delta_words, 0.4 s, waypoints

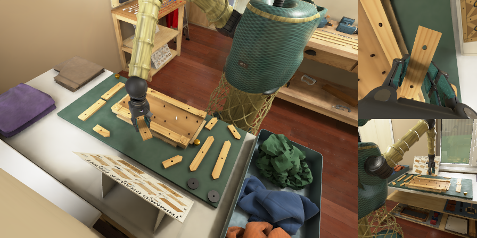R -132 719 569, 1 100 -3, -89 0 -46, 44. Base. Camera 825, 5 76 65, 100 -7 0

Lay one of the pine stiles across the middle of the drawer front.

R right 36 away 69 tipnear 1 cw 26 close 10 B500500500
